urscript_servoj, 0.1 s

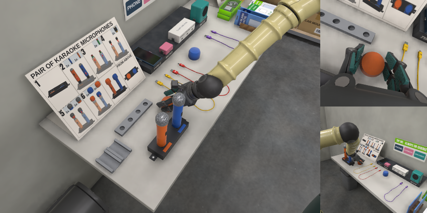R joints 112 22 48 113 39 41 98, 776 54 37, 61 31 -73, 44 -90 -1, 58. Torso joints 638. Base. Camera 287 469 815, 49 -38 -79, -61 -79 1
servoj([1.9465, 0.3822, 0.8428, 1.9717, 0.6804, 0.7071, 1.7066])
rq_move(124)
set_torso([0.638])
set_base([0.000, 0.000, 0.0000])

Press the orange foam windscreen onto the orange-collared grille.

servoj([1.9899, 0.3836, 0.8441, 1.9852, 0.7286, 0.6993, 1.6871])
rq_move(147)
set_base([0.000, 0.000, -0.0004])
